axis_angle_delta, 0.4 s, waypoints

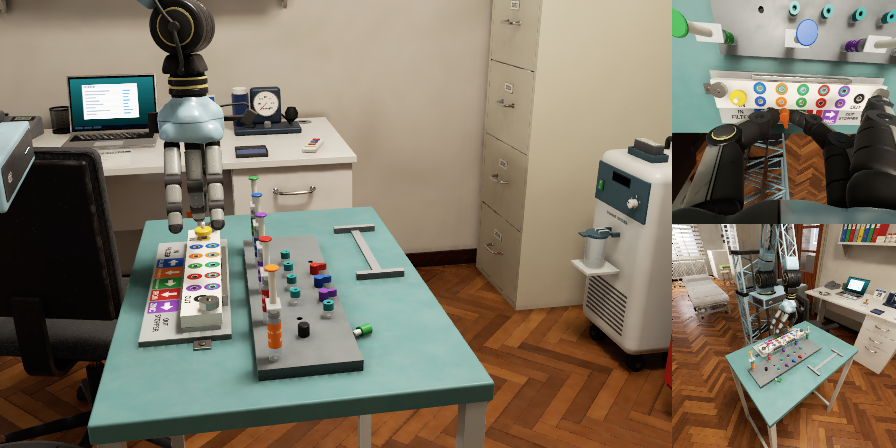R 464 -160 124, 0 -6 -100, -11 -99 6, 11, tips 0 -17 176, 30 112 168, 0 17 178, -30 109 169. Camera 395 -1228 466, 25 91 -34, 96 -27 -1

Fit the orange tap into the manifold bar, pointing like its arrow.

position: -1.0 0.2 -4.3; rotation: 0.01 0.01 -1.00 9.9; gripper: 0.0; thumb: 0.0 0.4 -0.2; index: 0.0 0.4 -0.3; middle: 0.0 -0.6 -0.2; ring: 0.0 0.0 0.0
